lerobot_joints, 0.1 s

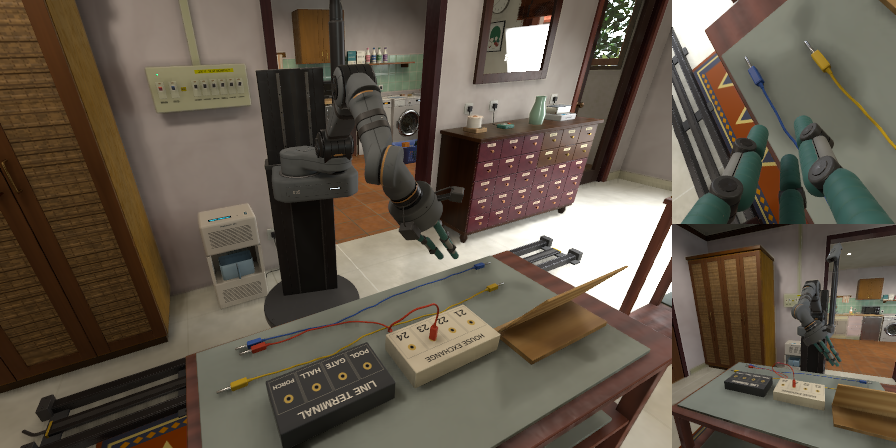R joints -43 39 44 88 23 72 29, 558 311 109, -12 59 -80, 95 30 8, 27. Torso joints 594. Base. Camera 1175 -50 521, -89 13 -44, 17 98 -4
{"j1.pos": -42.8, "j2.pos": 38.6, "j3.pos": 44.0, "j4.pos": 88.4, "j5.pos": 22.8, "j6.pos": 72.3, "j7.pos": 29.0, "grip.pos": 21, "t1.pos": 594.4, "forward.pos": 0.0, "left.pos": 0.0, "turn_left.pos": 0.0}

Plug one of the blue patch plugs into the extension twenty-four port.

{"j1.pos": -44.0, "j2.pos": 38.9, "j3.pos": 46.1, "j4.pos": 89.3, "j5.pos": 26.6, "j6.pos": 72.2, "j7.pos": 34.4, "grip.pos": 21, "t1.pos": 594.4, "forward.pos": -0.1, "left.pos": 0.2, "turn_left.pos": 0.0}
